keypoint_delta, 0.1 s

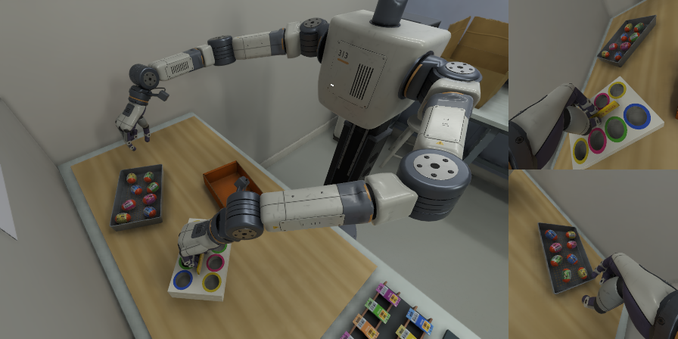R -391 542 655, 0 100 0, -55 0 -83, 26, tips 15 19 125, 15 75 126, 6 44 74, -10 41 66, -22 39 60. L -121 566 276, -4 100 0, 99 4 -11, 0, tips 15 -37 125, 21 -51 126, 4 -52 124, -13 -51 122, -28 -50 109. Base. Camera 688, 1 71 70, 100 -2 0

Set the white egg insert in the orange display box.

R500499500497501497502501504t500500500i500500500m500500500r500500499l500500500 L509484539501499500501499497t502483494i499505498m500501499r501503498l501500500
